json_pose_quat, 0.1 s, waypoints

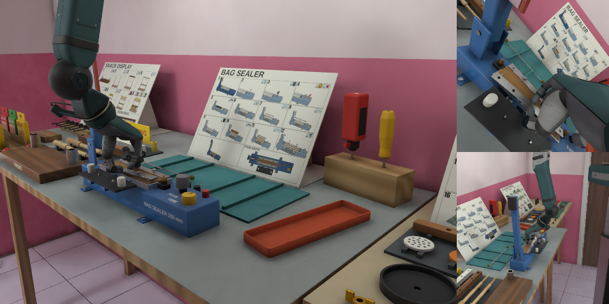R 337 -282 867, -5 -1 -100, 72 -69 -3, 5, tips 18 32 106, 18 60 108, 7 45 64. Base. Camera -499 -459 1138, 96 -5 -26, -6 -100 -1
{"arm": {"position": [0.337, -0.282, 0.867], "rotation": [0.006, -0.919, -0.393, 0.027], "gripper": 0.005, "thumb": [0.018, 0.032, 0.106], "index": [0.018, 0.060, 0.108], "middle": [0.007, 0.045, 0.064]}, "base": [0.000, 0.000, 0.000]}

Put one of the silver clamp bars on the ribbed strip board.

{"arm": {"position": [0.337, -0.282, 0.866], "rotation": [0.002, -0.920, -0.391, 0.026], "gripper": 0.012, "thumb": [0.018, 0.027, 0.107], "index": [0.017, 0.065, 0.108], "middle": [0.007, 0.044, 0.066]}}
